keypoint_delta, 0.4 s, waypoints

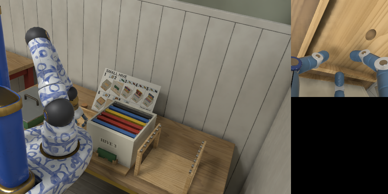R -266 914 1201, 11 96 25, 40 -27 87, 42, tips 0 -29 146, 25 15 147, -25 14 147. Base. Camera 1714, 7 49 87, 99 -14 0

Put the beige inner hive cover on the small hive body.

R500500500502498503498501496t500500500i500500500m500501500 B477554501
